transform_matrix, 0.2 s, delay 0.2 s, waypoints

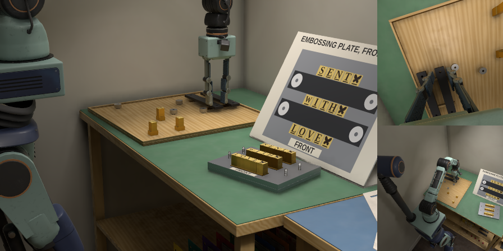R 617 103 50, -1 0 -100, -100 -2 1, 38. Base. Camera -292 -1476 498, 44 85 -28, 89 -46 -2
matrix: 0.021 -1.000 -0.009 0.617 -1.000 -0.021 0.001 0.103 -0.001 0.009 -1.000 0.050; gripper: 0.038
base: 0.000 0.000 0.000

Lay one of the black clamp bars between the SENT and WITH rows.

matrix: 0.021 -1.000 -0.007 0.616 -1.000 -0.021 0.001 0.102 -0.001 0.007 -1.000 0.039
